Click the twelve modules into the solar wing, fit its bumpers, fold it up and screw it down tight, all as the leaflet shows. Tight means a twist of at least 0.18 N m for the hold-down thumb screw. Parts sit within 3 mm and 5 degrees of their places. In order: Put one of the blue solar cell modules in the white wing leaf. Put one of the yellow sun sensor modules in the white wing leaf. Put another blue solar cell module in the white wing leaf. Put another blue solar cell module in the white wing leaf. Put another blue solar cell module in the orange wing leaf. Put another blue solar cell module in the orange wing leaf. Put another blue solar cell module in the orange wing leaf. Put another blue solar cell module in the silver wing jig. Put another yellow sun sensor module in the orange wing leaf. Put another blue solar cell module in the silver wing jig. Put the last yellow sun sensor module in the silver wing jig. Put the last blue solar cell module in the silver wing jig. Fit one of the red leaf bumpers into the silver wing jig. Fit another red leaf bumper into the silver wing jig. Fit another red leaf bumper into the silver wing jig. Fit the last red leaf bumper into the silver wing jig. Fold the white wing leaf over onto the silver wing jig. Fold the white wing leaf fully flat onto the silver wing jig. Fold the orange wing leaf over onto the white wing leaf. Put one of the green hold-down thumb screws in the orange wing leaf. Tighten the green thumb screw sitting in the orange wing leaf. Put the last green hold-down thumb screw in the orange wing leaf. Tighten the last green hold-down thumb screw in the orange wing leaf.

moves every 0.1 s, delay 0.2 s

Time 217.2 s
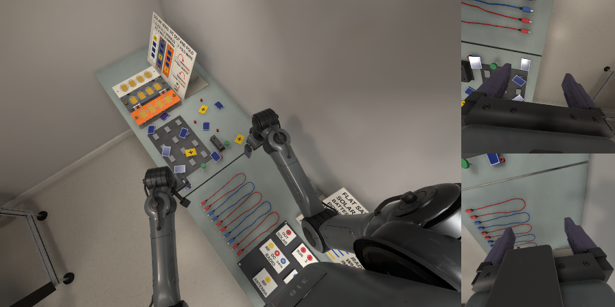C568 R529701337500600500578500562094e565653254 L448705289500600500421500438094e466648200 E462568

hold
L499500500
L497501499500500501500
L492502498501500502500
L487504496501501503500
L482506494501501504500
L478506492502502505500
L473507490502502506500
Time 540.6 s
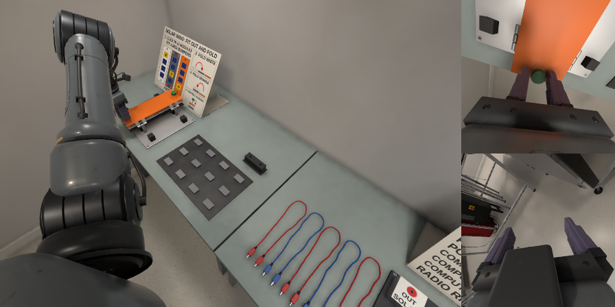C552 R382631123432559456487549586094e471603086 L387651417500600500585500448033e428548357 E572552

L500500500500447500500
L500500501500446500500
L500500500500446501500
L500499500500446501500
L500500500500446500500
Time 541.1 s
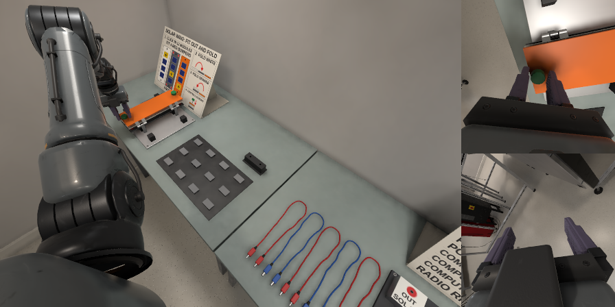C552 R382631122432559456487549586094e471603086 L387651418500600500589500546033e422544353 E571552

L500500500500447500500
L500500500500447500500e492500496
L500500501500446500500
L500500501500446500500
L500500500500446500500
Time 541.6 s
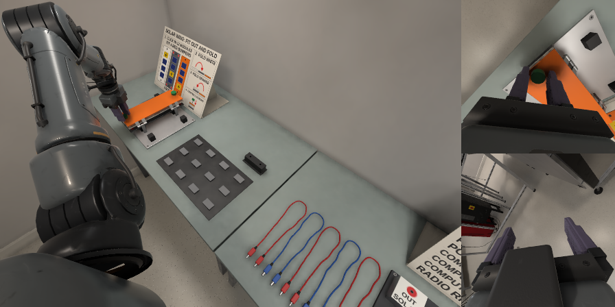C552 R382631122432559456487549586094e471603086 L386651417500600500507500600033e417543350 E572552

L500500500500447500500
L500500500500450500500
L500500500499469500500
hold
L501500500500499500500
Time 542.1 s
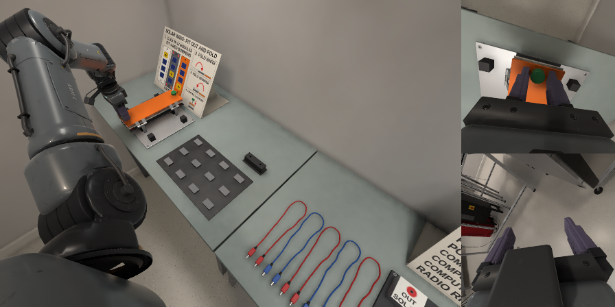C552 R382631122432559456487549586094e471603086 L387651417500600501422500562033e410546348 E571552

L501500500500500500483
hold
hold
hold
hold
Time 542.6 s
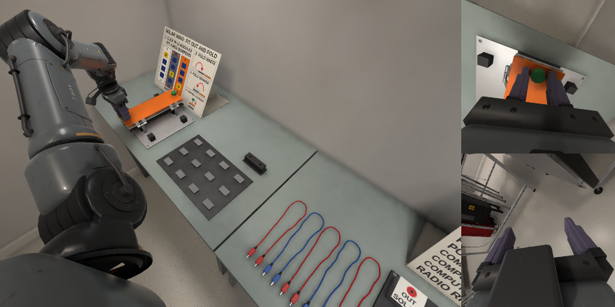C552 R382631123432559456487549586094e471603086 L387651418500600500419500559031e410546348 E572552

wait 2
L500500500500501500490
L500500500500504500500
L500500500500523500500
L499501500500543500500
L499501500500552500500
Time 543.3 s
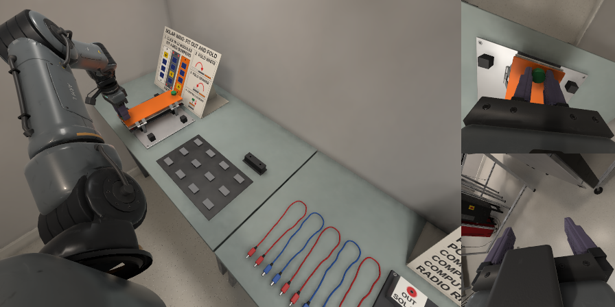C552 R382631123432559456487549586094e471603086 L387651418500600500424500565024e410546348 E571552

L499500500500554500500
L499501500500555500500
L499501500500554500500
L499501501500554500500
L499501501500554500500
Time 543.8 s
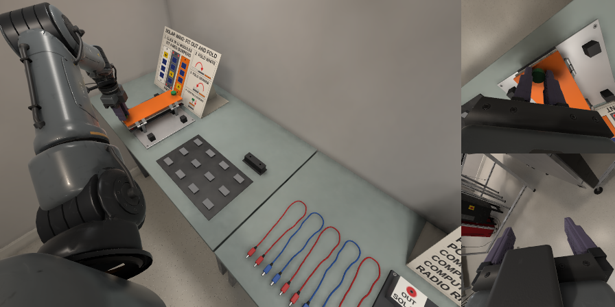C552 R382631123432559456487549586094e471603086 L387651417500600500513500599024e416543350 E572552

L499501501500554500500e516502507
L499501501500554500500
L499501501500555500500
L499501501501555500500
L499501501501554500500
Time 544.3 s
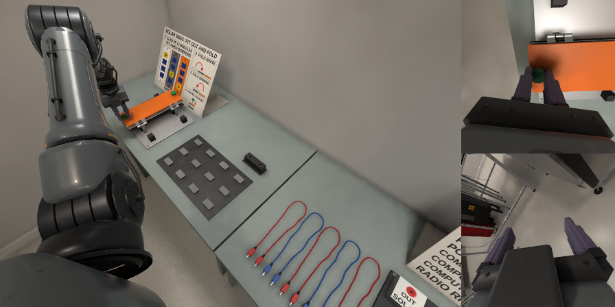C552 R382631123432559456487549586094e471604086 L387651417500600500591500541024e422544353 E571552

L500501501500554500500
L500501501500554500500
L500500501500554500500
L500500501500554500500
L500500501500554500500
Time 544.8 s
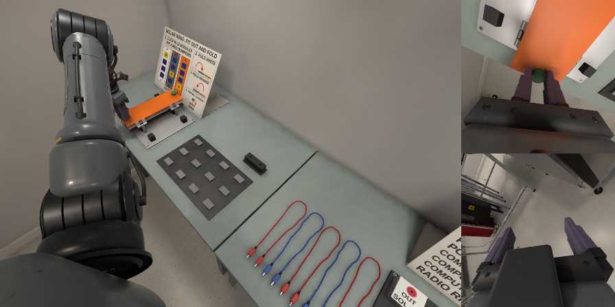C552 R382631123432559456487549586094e471604086 L387651417500600500582500443024e428548357 E572552

L500500501500554500500
L500500501500554500500
L500500501500554500500
L500500501499554500500
L500500500499554500500
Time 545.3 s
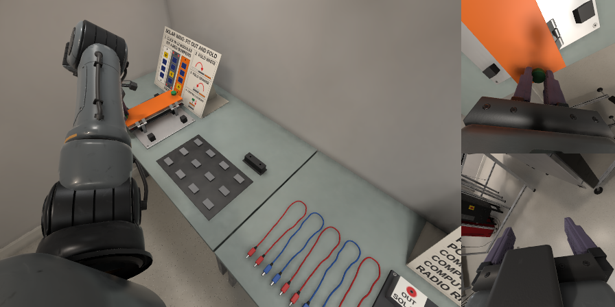C552 R382631122432559456487549586094e471604086 L387651417500600500493500400024e431554359 E572552

L500500500500554500500
L500500500500554500500
L500500500499554501500
L500500500500554501500
L500500500500550500510
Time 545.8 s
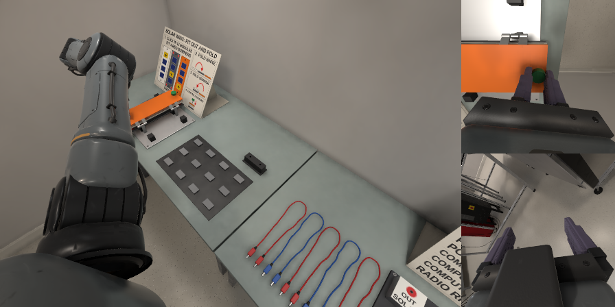C552 R382631123432559456487549586094e471604086 L387651418500600500411500455024e432561361 E571552

L500500500499531501509
L499500500500511501500
hold
hold
hold
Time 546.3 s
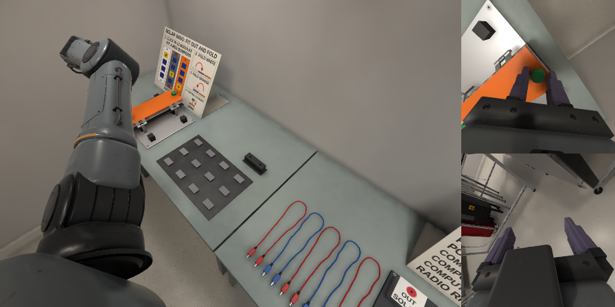C552 R382631123432559456487549586094e471604086 L387651417500600500401500512033e432564361 E572552

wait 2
L500500500500477500500
L500500500500454500500
L500500499500447500500
L500500499500446500500
L500500500500446500500
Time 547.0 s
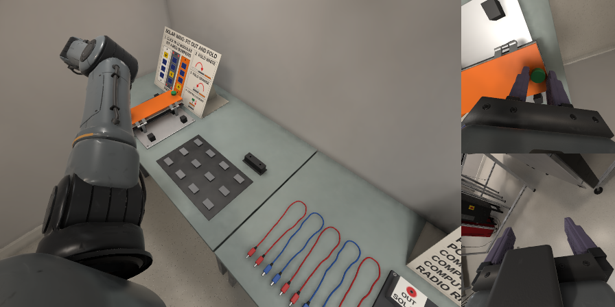C552 R382631123432559456487549586094e471604086 L387651417500600500405500468033e432562361 E572552

L500500500500446500500
L500500500500446500500
L500500501501446500500
L500500500501446500500
L500500500500446500500
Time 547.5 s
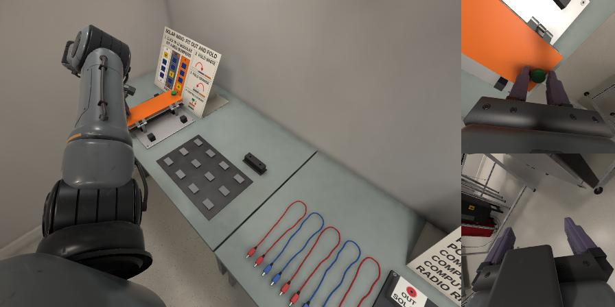C552 R382631123432559456487549586094e471604086 L387651417500600500478500402033e431557360 E572552

L500500500500446500500
L500500500500446500500
L500499501500446500500
L500500500500446500500
L500500500500447501500
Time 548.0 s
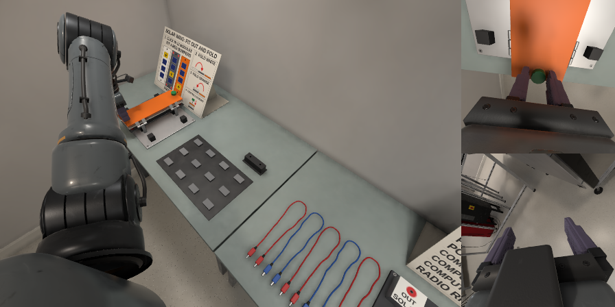C552 R382631122432559456487549586094e471603086 L387651417500600500565500424033e428550357 E572552

L500500500500447501500
L500500500500446500500
L500500500501446500500
L500500500500446501500
L500499500500446500500
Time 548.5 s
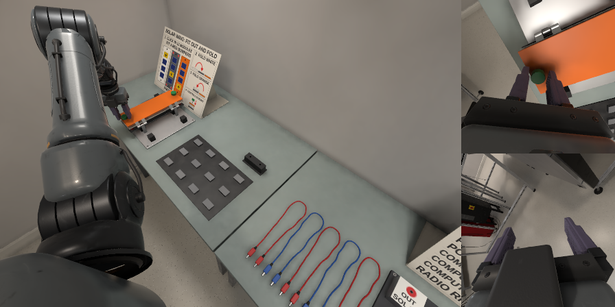C552 R382631123432559456487549586094e471603086 L387651417500600500599500517033e423545354 E571552

L501500501500447500500
L500500500500447500500
L500500500500447500500
L500500500500446500500
L500500500500446500500
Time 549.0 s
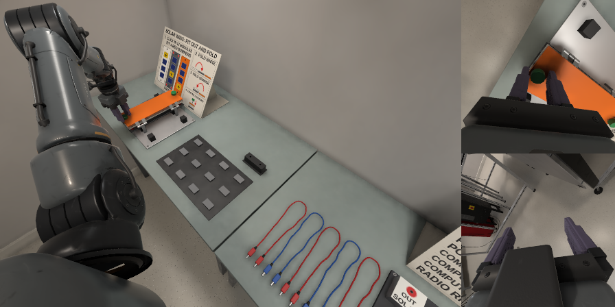C552 R382631123432559456487549586094e471603086 L387651417500600500527500596033e417543351 E572552

L500500500500446501500
L500500501499446501500
L500500500500450500500
L500500500500469500500
hold
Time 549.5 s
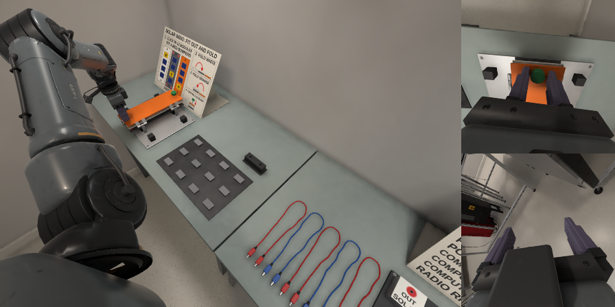C552 R382631122432559456487549586094e471603086 L387651418500600500432500573033e411546348 E572552

hold
L501500500500501500484
hold
L500500500500500500500
hold
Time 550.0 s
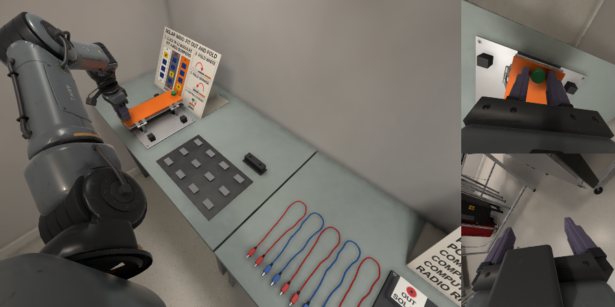C552 R382631123432559456487549586094e471604086 L387651417500600500420500560033e409547348 E571552

hold
hold
L500500500500504500500
L500500500500522500490
L500500500500541500500
L500500500500549500500
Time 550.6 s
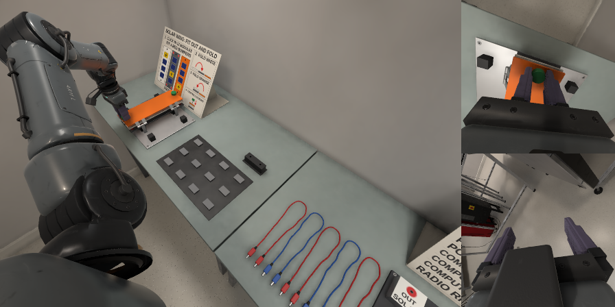C552 R382631123432559456487549586094e471604086 L387651417499600500421500562024e410547348 E572552

L500500500500551500500e513493505
L500500500500551500500
L499500500500551500500
L499500500500551500500
L499500500500550500500
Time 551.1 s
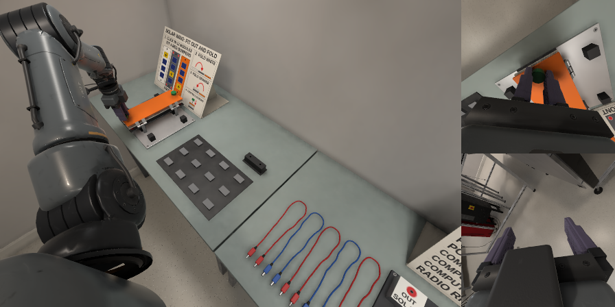C552 R382631123432559456487549586094e471604086 L387651417500600500507500600024e415543350 E572552

L499500501500550500500
L499500501500551501500
L499500501500551501500
L499500501500551500500
L499500501500551500500
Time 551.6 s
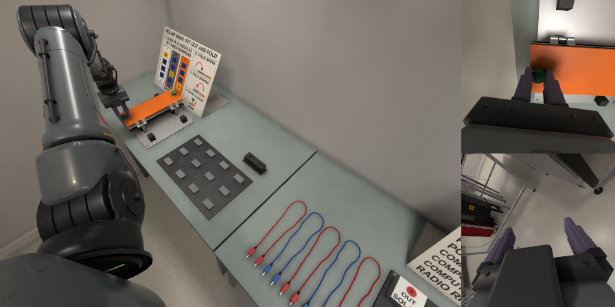C552 R382631122432559456487549586094e471603086 L387651417500600500586500550024e421543352 E572552

L499500501500551500500
L499500501500552500500
L500500501500552500500
L500500501500551500500
L500500501500551500500
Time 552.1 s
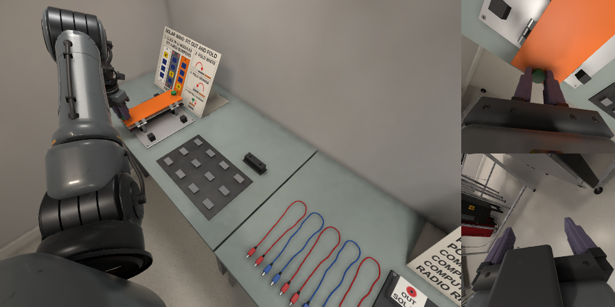C552 R382631122432559456487549586094e471603086 L387651417500600500590500457024e426546356 E572552

L500500501500552500500
L500500501500552500500
L500500501500552500500
L500500501500552500500
L500500501500552500500
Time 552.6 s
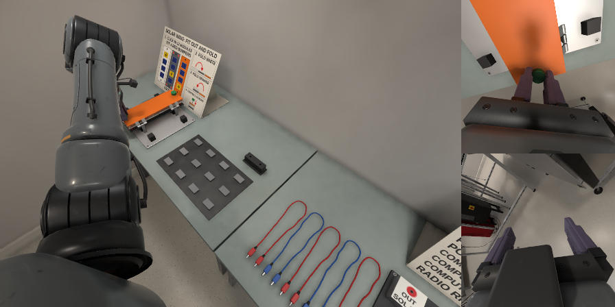C552 R382631122432559456487549586094e471603086 L387651417500600500516500401024e430551358 E572552

L500500500500552500500
L500500500500552500500
L500500500500553500500
L500500500500553500500
L500500500499549500500
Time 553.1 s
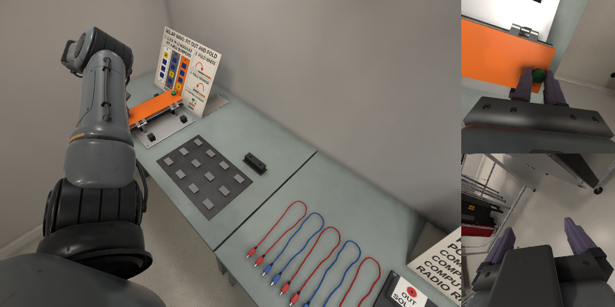C552 R382631123432559456487549586094e471603086 L387651417500600501428500431025e432558360 E572552

L500500500499531500500
L500500500500512500500
hold
hold
L499500500500515500500
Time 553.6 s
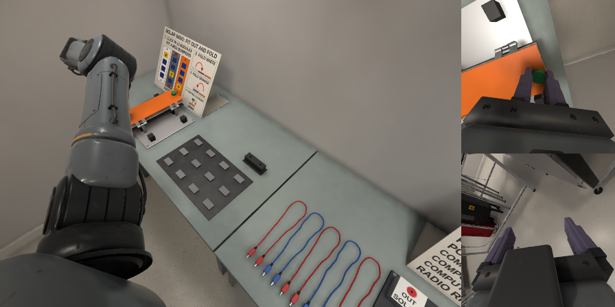C552 R382631123432559456487549586094e471603086 L387651417500600500402500479024e432562361 E572552

L499500500500527500500
L499500500500521501500
L500500500500509501500
hold
L500500500500501500500
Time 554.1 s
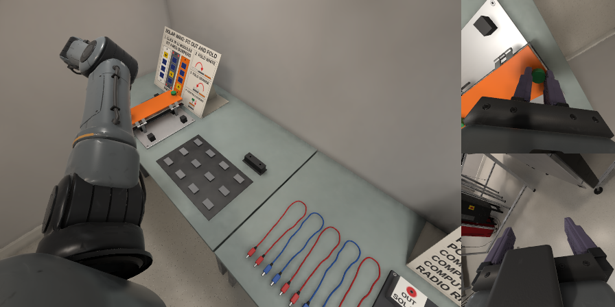C552 R382631123432559456487549586094e471603086 L387651417500600500400500504024e432563361 E572552

hold
hold
L500500500500501500513
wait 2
L500500500500500500500
L499499500
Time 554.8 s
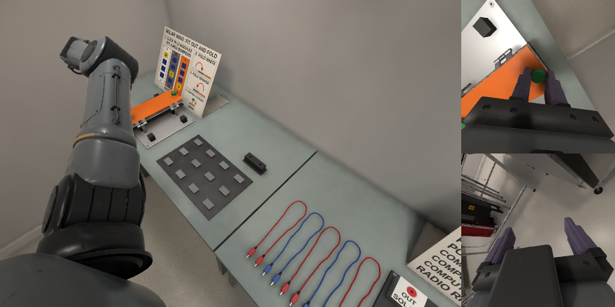C552 R382631123432559456487549586094e471603086 L387651417500600500400500507035e432563361 E572552

L499491500
L501482499500500500540
L503477498500500500540
L504475494500498500540e511479499
L506476486500493500528
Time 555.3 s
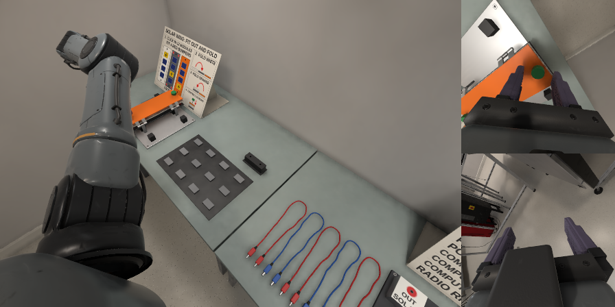C552 R382631122432559456487549586094e471603086 L387646417500600500400500506058e433561361 E572552

L510476479500489500500e528468497
L515478472500487500500e534467495
L518479467499486500500e536470493
L518480465499485500500e536475492
L518481465499485500500
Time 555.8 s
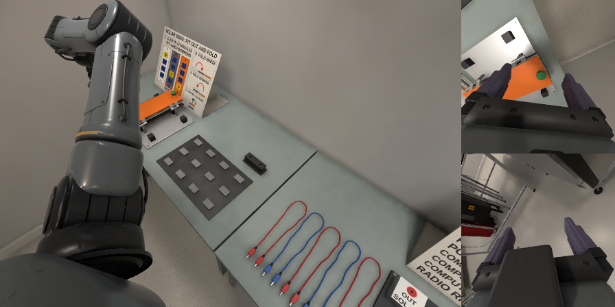C552 R382631123432559456487549586094e471603086 L392633406500600501401500489093e445546360 E572552

L518482466499485500500e529475487
L517483468499486500500e524474485
L513486475500489500500
L508491483500492500500
L504496491
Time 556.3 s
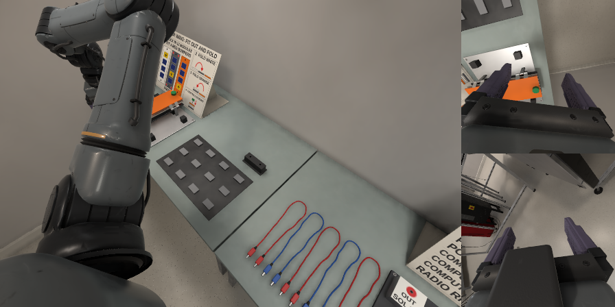C552 R382631122432559456487549586094e471604086 L402623388500600501407500463093e463532353 E572552

hold
hold
hold
L500500500
hold
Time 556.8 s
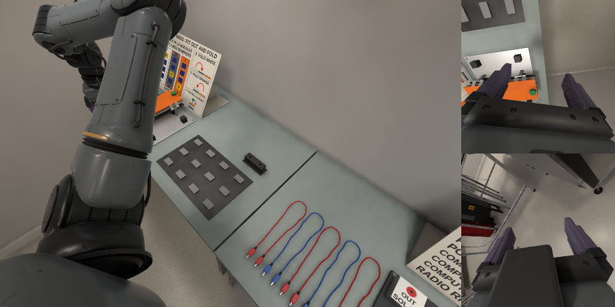C552 R382631123432559456487549586094e471604086 L403622385500600501409500458093e467530351 E572552

hold
hold
hold
hold
hold
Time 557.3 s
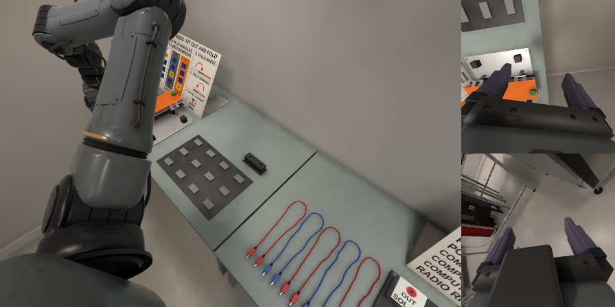C552 R382631123432559456487549586094e471604086 L403622385500600500409500458093e467530351 E572552

hold
hold
hold
hold
hold
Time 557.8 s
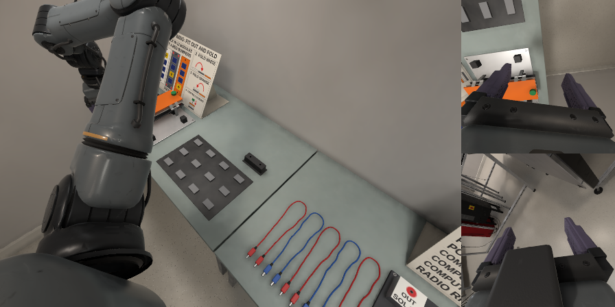C552 R382631123432559456487549586094e471604086 L403622385500600500409500458093e467530351 E572552

done
